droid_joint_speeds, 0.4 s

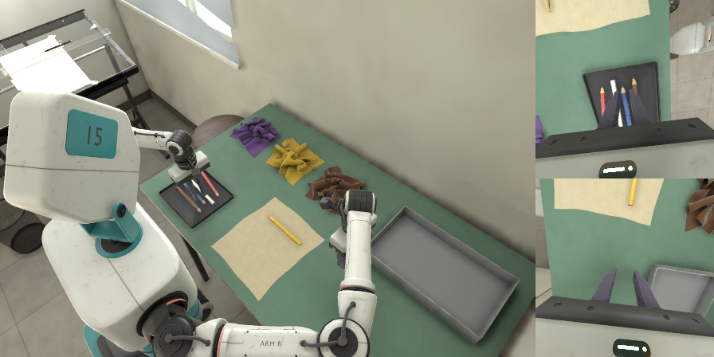R joints 103 51 -96 88 -81 94 -53, 505 -303 132, 0 0 -100, 100 1 0, 40. L joints 74 61 -70 127 87 -98 -27, 360 244 64, 1 -1 -100, -100 2 -1, 22. Torso joints 274. Base. Camera 82 -532 1025, 40 52 -76, 74 -67 -7

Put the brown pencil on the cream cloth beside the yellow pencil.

[0.00, 0.00, 0.00, 0.00, 0.00, 0.00, 0.00, 0.69, -0.17, 0.45, 0.00, 0.13, -0.06, 0.20, -0.30, 0.83, 0.000, 0.000, 0.000, 0.000]
